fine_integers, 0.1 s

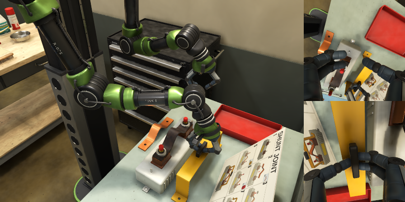R 547 -12 977, -8 0 -100, -100 -1 8, 8, tips 0 -12 128, 12 13 130, -12 13 130. L 425 203 1086, 0 0 -100, 94 35 0, 30, tips 0 24 130, 12 -23 131, -12 -23 131. Base. Camera 755 -584 1683, -47 63 -62, 81 58 -2
54718,-1168,97668,21871,-21740,-883,786,0,-1224,12837,1151,1275,12978,-1152,1268,12975,42503,20345,108565,17884,25818,70,2970,0,2400,12964,1152,-2281,13059,-1151,-2281,13059,0,0,0

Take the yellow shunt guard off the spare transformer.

54675,-1177,97707,21889,-21753,-862,0,0,-474,12387,1152,575,12678,-1151,568,12675,42505,20357,108564,17881,25815,70,3015,0,2419,12911,1152,-2237,13010,-1152,-2237,13010,4,1,0
